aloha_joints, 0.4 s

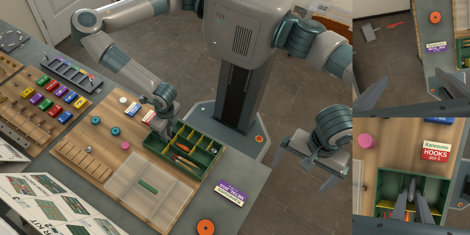R joints 98 21 -113 117 -93 69 3, 491 -53 25, 0 -1 -100, -100 -2 0, 20. L joints 104 69 -83 113 -77 107 -134, 494 422 258, 0 0 -100, 0 -100 0, 128. Torso joints 652. Base. Camera 975 352 1053, -46 -34 -82, -57 82 -1
[1.823, 1.212, -1.451, 1.978, -1.343, 1.859, -2.337, 1.00, 1.705, 0.372, -1.976, 2.037, -1.623, 1.202, 0.056, 0.16, 0.652, 0.000, 0.000, 0.000]

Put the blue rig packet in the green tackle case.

[1.823, 1.213, -1.451, 1.978, -1.343, 1.859, -2.337, 1.00, 1.753, 0.383, -1.939, 2.053, -1.560, 1.234, 0.045, 0.16, 0.652, 0.000, 0.000, 0.001]
